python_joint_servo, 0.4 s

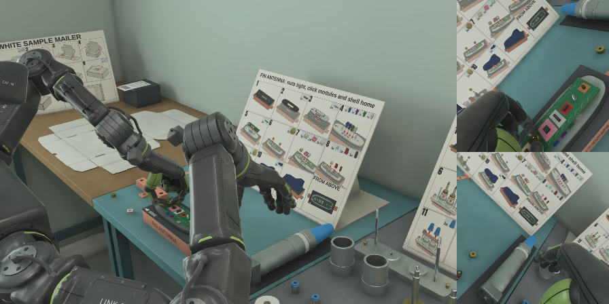R joints 109 72 -73 121 -90 88 -139, 410 -274 153, 1 1 -100, 98 18 1, 96, tips 15 -12 123, 21 106 124, 4 106 125, -13 107 122, -28 104 102. L joints 128 29 -113 124 80 -62 83, 413 42 51, -4 1 -100, -97 26 4, 2, tips 20 -33 108, 18 -56 110, 7 -44 65, -10 -41 58, -21 -40 52. Torso joints 229. Base. Camera -93 -928 641, 53 75 -40, 80 -59 -6
right.servo_j([1.900, 1.250, -1.266, 2.116, -1.577, 1.540, -2.430])
right.gripper.move(0.096)
right.move_thumb(0.015, -0.012, 0.123)
right.move_index(0.021, 0.106, 0.124)
right.move_middle(0.004, 0.106, 0.125)
right.move_ring(-0.013, 0.107, 0.122)
right.move_little(-0.028, 0.104, 0.102)
left.servo_j([2.234, 0.513, -1.978, 2.160, 1.394, -1.076, 1.456])
left.gripper.move(0.002)
left.move_thumb(0.020, -0.033, 0.108)
left.move_index(0.018, -0.056, 0.110)
left.move_middle(0.007, -0.044, 0.065)
left.move_ring(-0.010, -0.041, 0.058)
left.move_little(-0.021, -0.040, 0.052)
torso.move(0.229)
base.move(0.000, 0.000, 0.000)

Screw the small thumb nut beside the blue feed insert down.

right.servo_j([1.901, 1.250, -1.266, 2.117, -1.577, 1.542, -2.430])
left.servo_j([2.065, 0.695, -1.873, 2.056, 1.689, -0.838, 0.429])
left.gripper.move(0.000)
left.move_thumb(0.020, -0.052, 0.094)
left.move_index(0.024, -0.033, 0.092)
left.move_middle(0.007, -0.044, 0.064)
left.move_ring(-0.010, -0.042, 0.057)
left.move_little(-0.021, -0.041, 0.052)
